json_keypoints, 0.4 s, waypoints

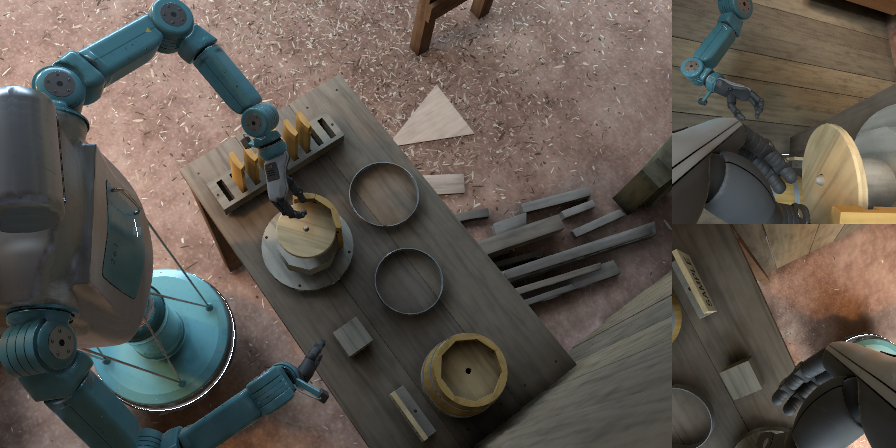R 505 -230 231, 55 72 -42, -26 -33 -91, 29, tips 15 24 124, 21 69 125, 4 69 125. L 486 119 194, 55 -27 -79, 21 96 -18, 22, tips 15 -28 125, 21 -66 125, 4 -66 125. Base. Camera 498 -487 1683, 4 35 -94, 100 -8 2
{"right": {"points": [439.0, -316.7, 281.6, 511.2, -221.9, 253.1, 498.3, -238.5, 208.3], "thumb": [15.1, 24.3, 124.1], "index": [21.3, 68.8, 125.3], "middle": [4.1, 68.7, 125.0]}, "left": {"points": [419.9, 151.8, 288.5, 490.8, 139.7, 190.1, 482.0, 99.1, 197.8], "thumb": [14.8, -28.5, 124.8], "index": [21.0, -65.7, 125.0], "middle": [4.4, -65.8, 124.9]}, "base": [0.0, 0.0, 0.000]}

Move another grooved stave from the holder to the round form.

{"right": {"points": [438.9, -316.6, 281.7, 511.1, -221.7, 253.3, 498.2, -238.3, 208.4], "thumb": [15.1, 23.8, 124.6], "index": [21.6, 69.3, 125.2], "middle": [4.1, 68.6, 124.9]}, "left": {"points": [342.1, 262.9, 281.8, 406.7, 215.7, 189.9, 381.4, 182.9, 198.8], "thumb": [14.7, -28.5, 124.8], "index": [21.0, -65.8, 125.0]}}
